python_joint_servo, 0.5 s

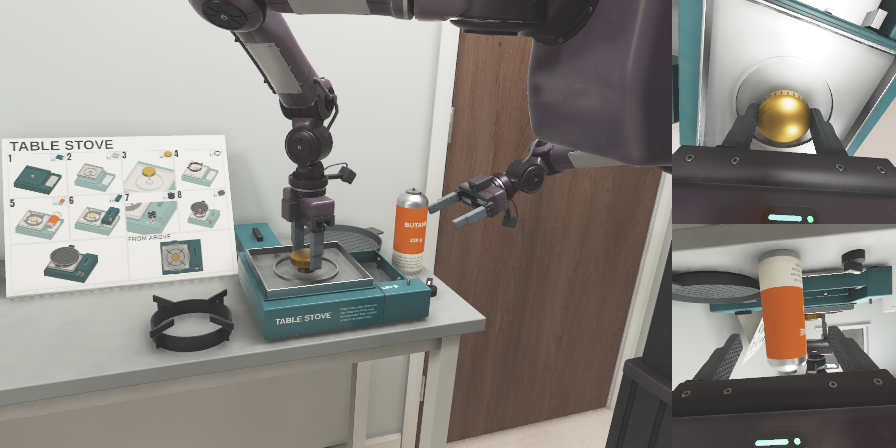R joints 36 23 -37 55 -72 17 -1, 523 -28 119, 0 93 -38, -100 0 0, 96. L joints 92 56 -125 99 -57 -4 -127, 437 311 92, 0 0 -100, -98 -21 0, 56. Torso joints 819. Base. Camera -448 586 476, 89 -33 -33, -34 -94 4
right.servo_j([0.623, 0.397, -0.638, 0.954, -1.264, 0.301, -0.017])
right.gripper.move(0.096)
left.servo_j([1.599, 0.984, -2.175, 1.728, -0.991, -0.072, -2.209])
left.gripper.move(0.056)
torso.move(0.819)
base.move(0.000, 0.000, 0.000)

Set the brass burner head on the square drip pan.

right.servo_j([0.623, 0.397, -0.638, 0.955, -1.264, 0.301, -0.016])
left.servo_j([1.627, 0.972, -2.221, 1.733, -0.967, -0.062, -2.563])
left.gripper.move(0.070)
